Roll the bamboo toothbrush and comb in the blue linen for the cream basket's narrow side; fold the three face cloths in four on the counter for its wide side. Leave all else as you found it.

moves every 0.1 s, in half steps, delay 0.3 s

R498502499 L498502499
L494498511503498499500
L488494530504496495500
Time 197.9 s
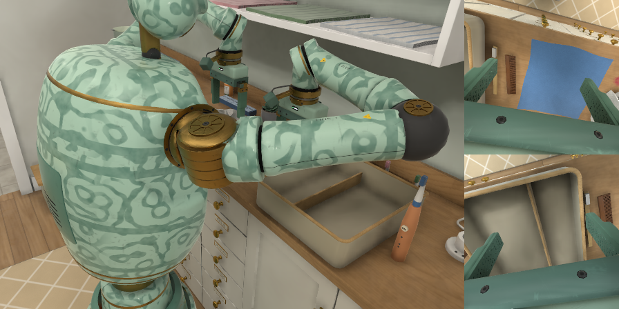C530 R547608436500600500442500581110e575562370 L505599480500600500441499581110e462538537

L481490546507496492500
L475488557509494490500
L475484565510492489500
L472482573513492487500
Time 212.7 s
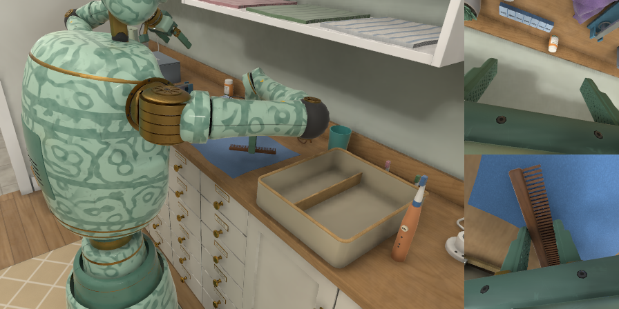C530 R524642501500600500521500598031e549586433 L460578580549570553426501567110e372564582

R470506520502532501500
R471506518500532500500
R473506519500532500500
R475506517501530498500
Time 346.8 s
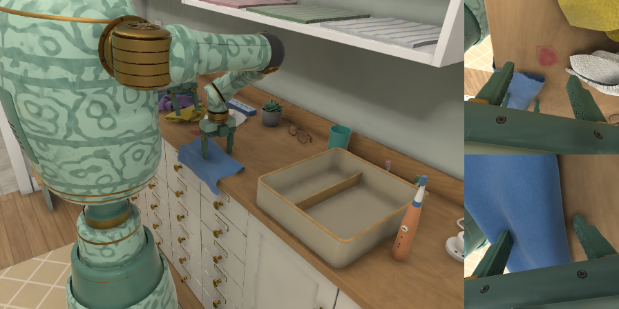C530 R498653509500600500586500550080e526555459 L469636557525591466581500558070e389559584

hold
hold
hold
hold
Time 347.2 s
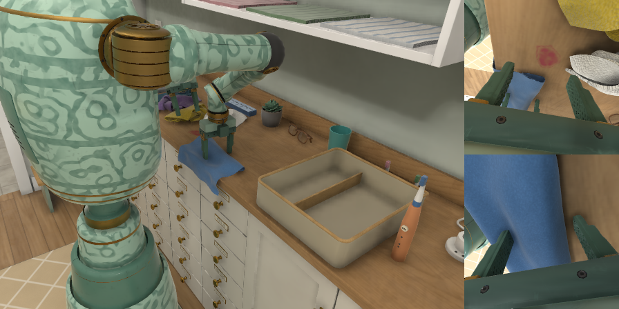C530 R498653509500600500586500550080e526555459 L469636557525591466581500558070e389559584

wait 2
R502502501500500500497
R504502501
R506502502500500500497
R505500504
R505500504500500500497
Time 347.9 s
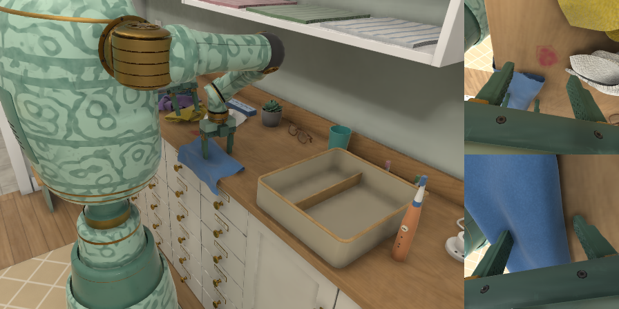C530 R498653509500600500586500550077e526556459 L469636557525591466581500558070e389559584

R505502504
R506502502500500500497
R504502501
R504502501500500500497
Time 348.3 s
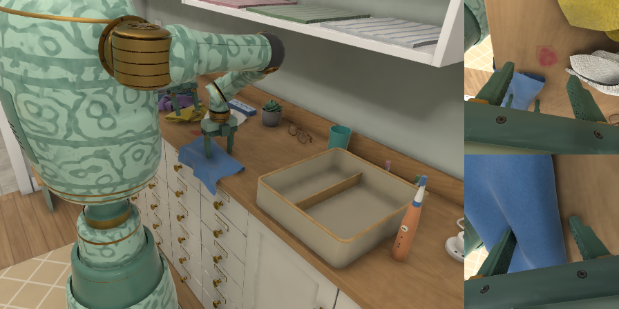C530 R499653510500600500586500551071e526556459 L469636557525591466581500558070e389559584

hold
R502502501501500498497
hold
R500502500500500500497
